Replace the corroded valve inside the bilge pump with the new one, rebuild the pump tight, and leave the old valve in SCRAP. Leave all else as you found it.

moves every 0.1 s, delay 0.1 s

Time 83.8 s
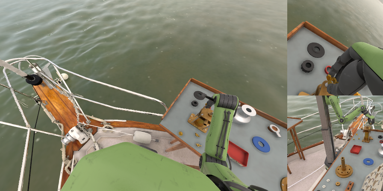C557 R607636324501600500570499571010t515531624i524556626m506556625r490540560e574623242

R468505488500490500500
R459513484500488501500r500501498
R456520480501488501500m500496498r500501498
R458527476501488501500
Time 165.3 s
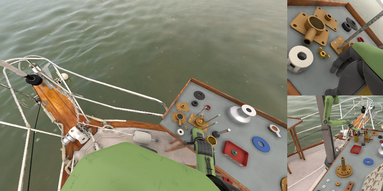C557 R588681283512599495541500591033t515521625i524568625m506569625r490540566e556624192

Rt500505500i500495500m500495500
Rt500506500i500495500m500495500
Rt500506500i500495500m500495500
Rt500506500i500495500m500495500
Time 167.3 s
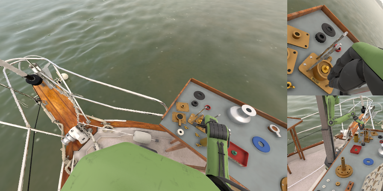C557 R599654296511599492559500581000t515541624i523550625m507550625r490541561e569626210

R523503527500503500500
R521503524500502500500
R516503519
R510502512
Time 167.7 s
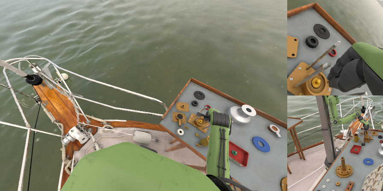C557 R609655308510599491563501578000t515541624i523550625m507550625r490541561e572626223

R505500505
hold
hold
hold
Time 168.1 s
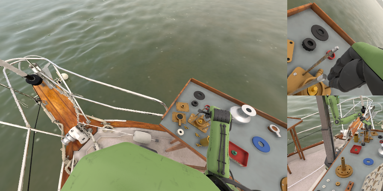C557 R611655311510599491563500578000t515541624i523550625m507550625r490541561e573625227

R495495493501499499500t500502499i500501500m500501499
R489489485502498498500t500490501i502512502m501513501r500499502
R483484475502497497500t500477500i501522501m501523501r500499505
R478483469502495497500t500473500i501525500m499522500r500499505
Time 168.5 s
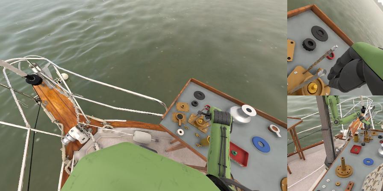C557 R609653308512599493562498579000t515541624i524553626m507553625r490541561e573625222

R475489467501494497500i499519499m499519499
R473498470500493499500i499511499
R468508479499491501500
R463516488498488502500
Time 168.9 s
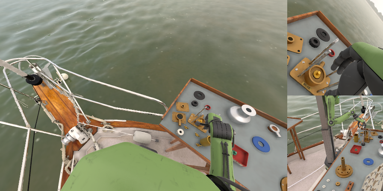C557 R599648295516599496555494583049t515515624i524579626m507579625r490540566e571625207

R458521494498486503500
R455524498498485503500
R457523501498485502500
R463520502499487502500
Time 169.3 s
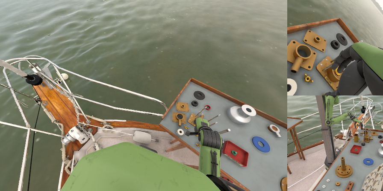C557 R583656291514599497538498593052t515514624i524580625m507580625r490540566e554627200

R472515502499491501500
R481510501499494501500
R489505501
R496502500500499500500
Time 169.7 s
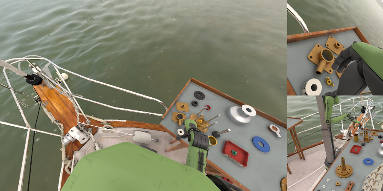C557 R571663292513599497523500597052t515513624i524580625m507581625r490540566e540628201

hold
hold
R499508500
R499516500500500500500
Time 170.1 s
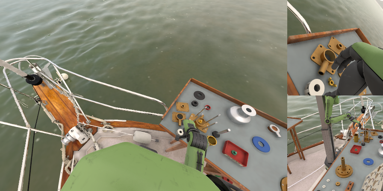C557 R570663292513599497522500597052t515513624i524580625m507581625r490540566e539628201

R499523500
R500527500
R500527500500500500500
R500523500
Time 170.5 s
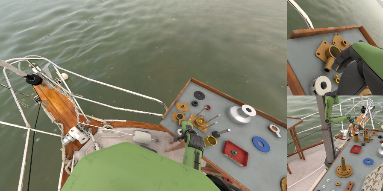C557 R569673292513599497522500598052t515514624i524580625m507581625r490540566e538628200

R500517500
R499512500
R499506500
R500502500
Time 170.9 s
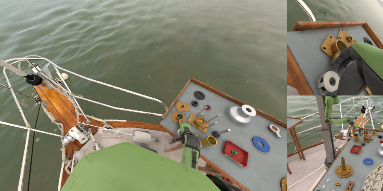C557 R569681292512599497522500598052t515514624i524580625m507581625r490540566e537628200

hold
hold
Rt500506500i500496500m500496500
Ri500495500m500495500
Rt500506500i500495500
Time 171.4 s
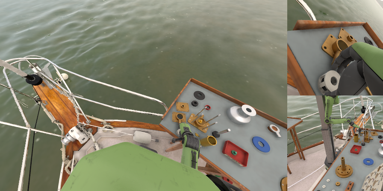C557 R569681292512599497522500598047t515516624i524579625m507579625r490540566e537628200

Rt500504500i500495500m500495500
Rt500499500i500495500m500495500
Rt500499500i500499500m499500500
Rt500506499i500499499m500500499r500500499
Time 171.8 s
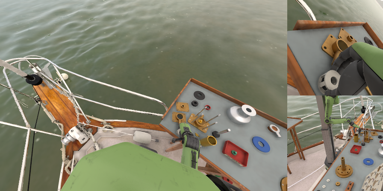C557 R569681292512599497522500598041t515517625i524573626m507574625r490540566e537628200

Rt501512498i500499499m500499499r500500497
R500499500t501510498m500497499
R500492500t501508499i499496500m500495499r500500497
R501484500i499495500r500500497
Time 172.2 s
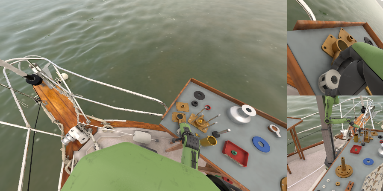C557 R569681292512599497522500598039t515521624i524575625m506576625r490540563e537628200

R508476499500504501500t500506499
R517470499500508502500t500507499r500500497
R529467499501512501500
R539467499500514500500i500497499r500501497
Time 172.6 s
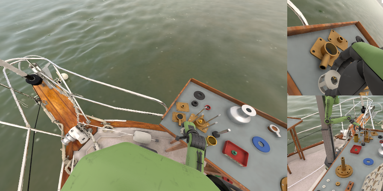C557 R574670292511599497530500595039t515520624i523574625m506575625r490540560e542628200

R544468501500516499500
R545470504500517498500
R540476511500516499500t501508499r500501498
R535483518499513500500
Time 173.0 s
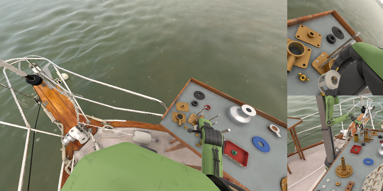C557 R592657292511599494551499586039t515520624i524574625m506575625r490541557e561627202

R530491524499509500500
R526499526500506500500r500501500
R523503527500504500500
R522503526
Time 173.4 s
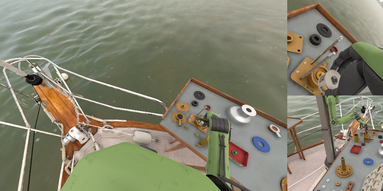C557 R604654302510599492562500578039t515520624i524574625m506575625r490542556e570626215

R518502521500501499500
R513502515500501500500
R507501508
hold
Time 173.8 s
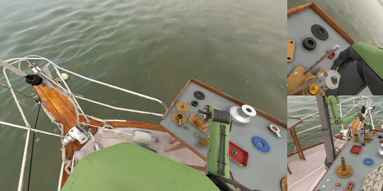C557 R611655311509599491564501577039t515520624i524574625m506575625r490543556e573625226

hold
hold
hold
R500506499500498499500
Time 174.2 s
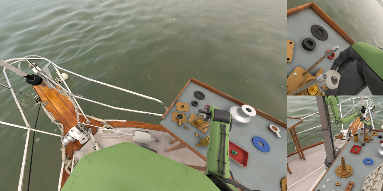C557 R611655311510599492564500577039t515520624i524574625m506575625r490543556e573625227

R499513499500497499500
R499519498500497500500
R499520499500497500500
R500521500500497500500
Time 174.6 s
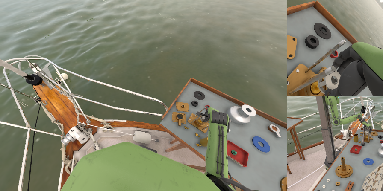C557 R611661310511599492561500579039t515520624i524574625m506575625r490543556e572626225

R500520500500498500500
R500518500500498500500
R499515500500498500500
R499512500
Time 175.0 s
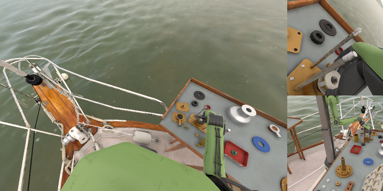C557 R611669311511599492558500581039t515520624i524574625m506575625r490543556e570627224

R500509500500499500500
R500505500
hold
hold
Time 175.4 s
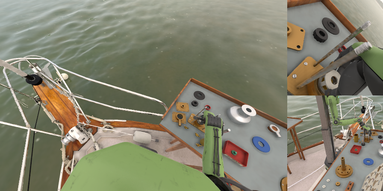C557 R611673311511599492557500582039t515520624i524574625m506575625r490543556e569627224

hold
Rt500504500i500498500m500498500
Rt500501500i500499500m500499500
Rt500499500i500502500m500502500
Rt500497500i500503500m500503500
Rt500496500i500504500m500504500
Rt500492500i500508500m500508500r500499502
Rt500486500i500513500m500513500r500499505
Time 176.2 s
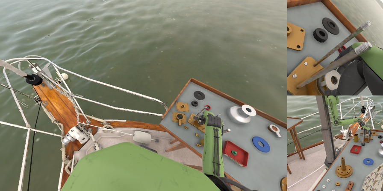C557 R611673311511599492557500582045t515517624i524577625m506578625r490543556e569627224

Rr500497507
Ri500507500r500498506
Rr500499505
hold
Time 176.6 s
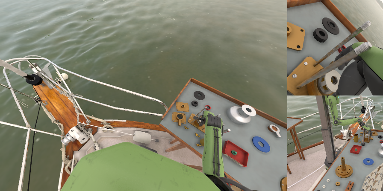C557 R611673311511599492557500582071t515504624i524589625m506590625r490540563e569627224

hold
Rr500500501
hold
R500496500
R500490500500501500500
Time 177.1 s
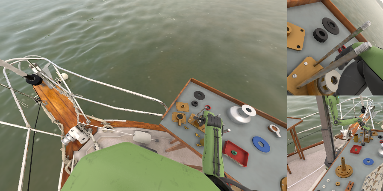C557 R611672311511599492557500582072t515503624i524590625m506591625r490540566e569627224

R500483500500502500500
R500476500500503500500
R500471500500504500500
R500468500500504500500
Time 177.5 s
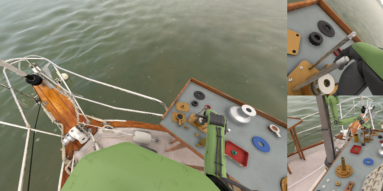C557 R611664310511599492560500580072t515503624i524590625m506591625r490540566e571626224

R497469498501503500500
R492473493502502499500
R485479483502501500500
R478483473502501500500
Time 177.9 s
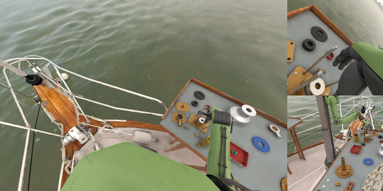C557 R609652308511599494563498578072t515503624i524590625m506591625r490540566e573625224

R474488466502501501500
R475492462502503502500
R483497462501506503500
R495501465500508502500
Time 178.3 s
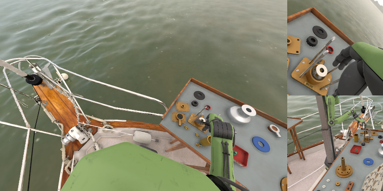C557 R599647294509600497566496575072t515503624i524590625m506591625r490540566e572625209

R506504469498510501500
R516507473497513501500
R522510477497514500500
R524511482498513499500
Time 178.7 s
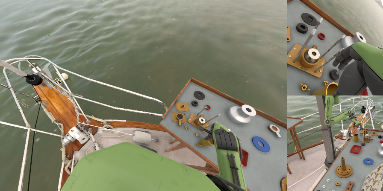C557 R603649281507600493577499563072t515503624i524590625m506591625r490540566e577619196

R521510486498511499500
R516507491498508499500
R509504494499505500500
R504501498
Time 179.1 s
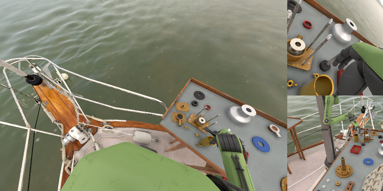C557 R610653275506599490586500552072t515503624i524590625m506591625r490540566e583614193

hold
R500499500500500500500
hold
R500504500500498500500
R499511500500495500500
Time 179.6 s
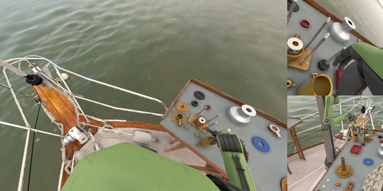C557 R611653275506599490586500551072t515503624i524590625m506591625r490540566e584614193

R498518500500492500500
R499523500500490500500
R499523500500490500500
R499519500500492500500
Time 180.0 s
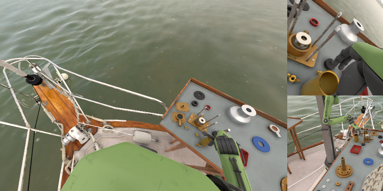C557 R611661275507599490579500561072t515503624i524590625m506591625r490540566e582614190

R499512500
hold
R500501500500499500500
hold
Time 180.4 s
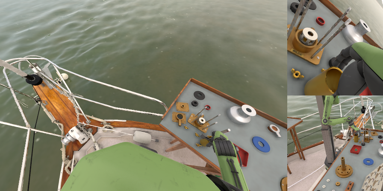C557 R610666275508599491576500565072t515503624i524590625m506591625r490540566e580614189

R500500500500500500500
Rt500505500i500494500m500495500
hold
Rt500505500m500495500
Rt500504500i500495500m500495500
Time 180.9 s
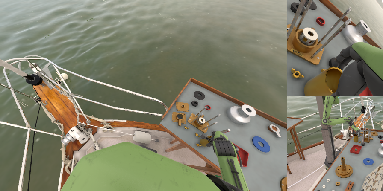C557 R611666275508599491576500565065t515506624i524586625m506587625r490540566e580614189

Rt500504500i500495500m500495500
Rt500504500i500495500m500495500
Rt500504500i500495500m500495500
Rt500504500i500495500m500495500
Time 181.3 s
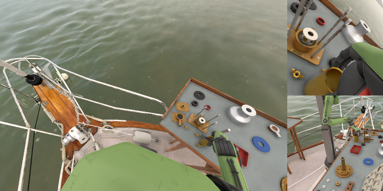C557 R610666275508599491576500565055t515511624i524580625m506581625r490540566e580614189

Rt500499500i499500500m500495500
Rt500504500i499498500m500499500
Rt501514499i499494500m500495499r500500498
Rt501523497i499489499m500492498r500500497
R500496500500501500500t501524496i499489498m500490497
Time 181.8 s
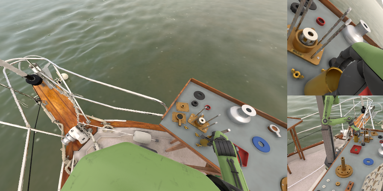C557 R611666275508599491576500565050t515513625i523578626m506579625r490540565e580614189

R500490500500503500500t501524496i499486498m499487497r500500497
R498481503500503499500r500500497
R493473506499500498500
R486467513500496498500t501525495m500488497r500500497
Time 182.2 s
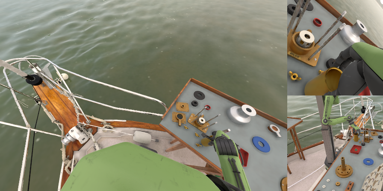C557 R610661275508599490578500563049t515513625i524577626m506578625r490540561e580614189

R478465521501494499500
R476468529501493501500r500501497
R478472535501492502500
R485478537500492502500
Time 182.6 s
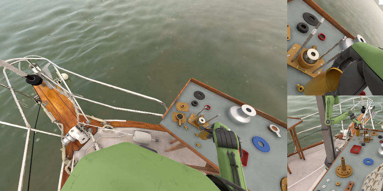C557 R602647285510599492572499570049t515513625i524577626m506578625r490541558e578619198

R495486534499493501500r500501499
R505493530
R514499527
R519502525500501500500r500501499
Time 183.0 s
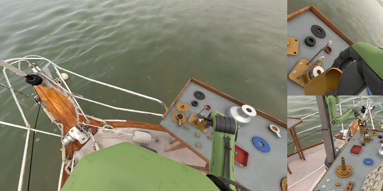C557 R602643299509599492566500575049t515514625i524577626m506578625r490542557e573625216

R521502525501502500500
R518501523
R514500517
R508499510500501500500
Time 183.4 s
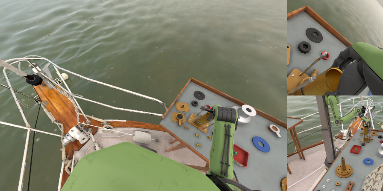C557 R610645309509599492568500574049t515514625i524577626m506578625r490543556e575624226

R504498503
R500498500
hold
hold
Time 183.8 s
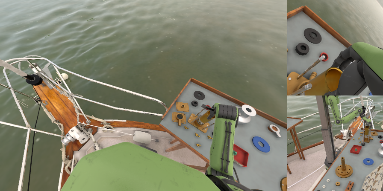C557 R611645311508599492568500573049t515514625i524577626m506578625r490543556e576624230

hold
R499505500501499500500
R499512500
R498515499
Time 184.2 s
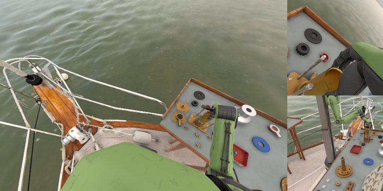C557 R611647311509599492568500574049t515514625i524577626m506578625r490543556e576624229

R498513499500498500500
R499512500
R499512500500498500500
R499512500
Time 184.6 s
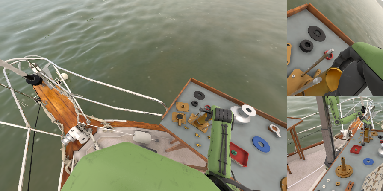C557 R611653311509599493566500575049t515514625i524577626m506578625r490543556e574625227

R499509500500499500500
R499504500500499500500
hold
hold
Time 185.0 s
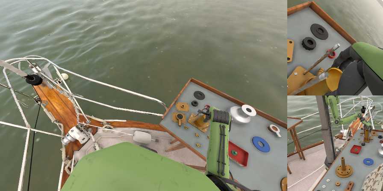C557 R611657311508599493565500576049t515514625i524577626m506578625r490543556e573625226

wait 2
R499499500t501512499i500493499m500494499
Rt501500500i500499500m500499500
Rt500499500i500502500m500502500
Rt500498500i500503500m500503500
Rt500497500i500504500m500504500
Rt500493500i500508500m500507500r500499502
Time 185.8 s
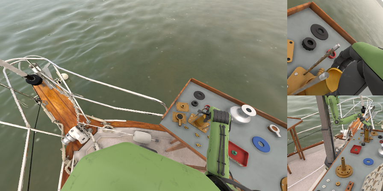C557 R611657311509599493565500576054t515511625i524580626m506580626r490543556e573625226

Rt500491500i500511500m500510500r500499505
Rt500494500r500497506
Rr500498506
Rr500499505
